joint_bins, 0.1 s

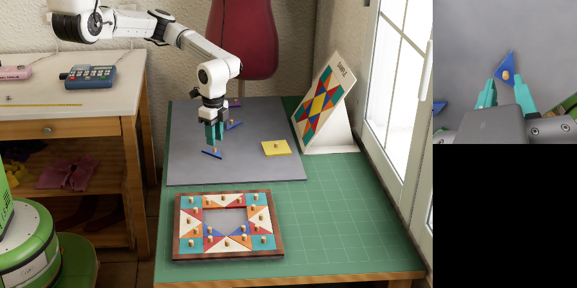R joints -62 73 107 112 -68 -81 -16, 695 16 799, 0 0 -100, -62 -79 0, 30. Torso joints 401. Base. Camera 653 -1467 1652, 3 86 -51, 100 -5 -3

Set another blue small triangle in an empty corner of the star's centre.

128 127 129 127 130 129 128 80 128 128 128 128
